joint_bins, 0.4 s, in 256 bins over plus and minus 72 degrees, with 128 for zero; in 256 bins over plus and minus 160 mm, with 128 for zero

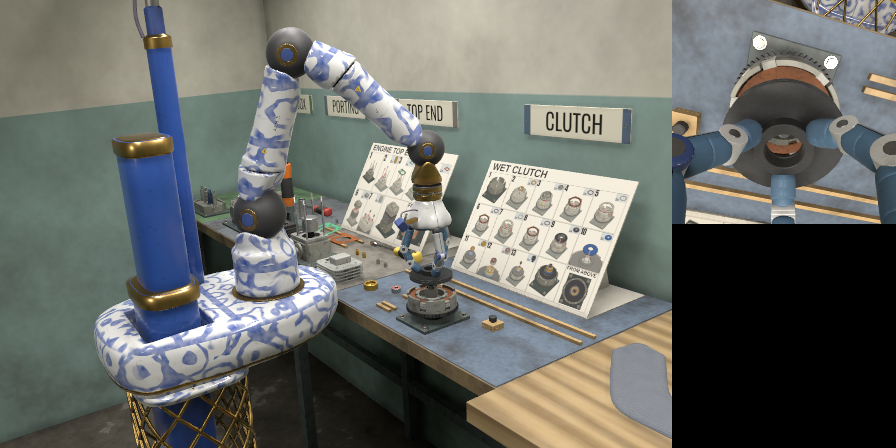R joints 53 12 17 124 -5 45 -108, 340 -215 120, 0 0 -100, 26 97 0, 35, tips 0 -25 146, 22 13 146, -23 12 146. Torso joints 514. Base. Camera -453 -1221 580, 48 84 -27, 86 -51 -8

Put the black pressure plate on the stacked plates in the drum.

127 130 128 129 127 125 129 36 128 128 128 128 128 128 128 128 128 128 128 128 128
